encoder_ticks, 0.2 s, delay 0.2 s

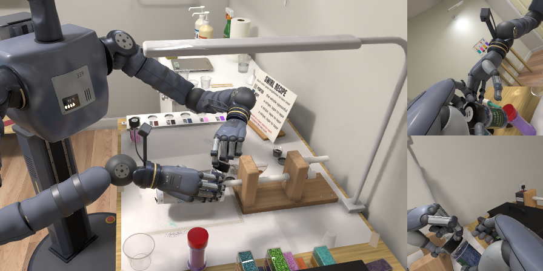R joints 54 37 -61 111 28 -38 96, 581 15 241, 17 83 -54, 97 -6 22, 56, tips 15 14 125, 21 83 126, 4 86 125, -12 88 122, -27 87 110. L joints 47 29 -30 91 94 -64 -48, 588 61 247, 22 -51 -83, -15 83 -54, 22, tips 18 -21 107, 19 -72 108, 6 -45 63, -10 -43 56, -22 -42 51. Torso joints 660. Base. Camera 920 -549 811, -45 70 -56, 83 55 3
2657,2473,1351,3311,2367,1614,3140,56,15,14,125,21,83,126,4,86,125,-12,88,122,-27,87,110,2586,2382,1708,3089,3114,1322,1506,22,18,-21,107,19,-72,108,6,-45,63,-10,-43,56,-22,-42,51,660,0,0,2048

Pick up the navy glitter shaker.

2633,2376,1339,3239,2295,1624,3154,59,15,12,124,21,83,126,4,83,125,-12,84,122,-28,86,109,2589,2391,1706,3088,3143,1324,1493,7,18,-44,97,21,-49,96,6,-45,63,-10,-43,56,-22,-42,51,660,0,0,2048
